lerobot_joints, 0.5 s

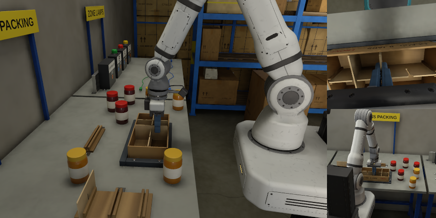R joints 7 24 131 0 25 -14, 444 -51 61, 0 0 -100, -11 99 0, 2. Torso joints 503. Base. Camera 313 702 479, 13 -90 -41, -99 -16 2
{"j1.pos": 7.5, "j2.pos": 23.9, "j3.pos": 130.9, "j4.pos": -0.1, "j5.pos": 25.5, "j6.pos": -13.9, "grip.pos": 2, "t1.pos": 502.8, "forward.pos": 0.0, "left.pos": 0.0, "turn_left.pos": 0.0}

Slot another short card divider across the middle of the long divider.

{"j1.pos": 7.6, "j2.pos": 25.1, "j3.pos": 131.4, "j4.pos": 0.6, "j5.pos": 23.1, "j6.pos": -14.7, "grip.pos": 0, "t1.pos": 502.7, "forward.pos": 0.2, "left.pos": 0.0, "turn_left.pos": 0.0}
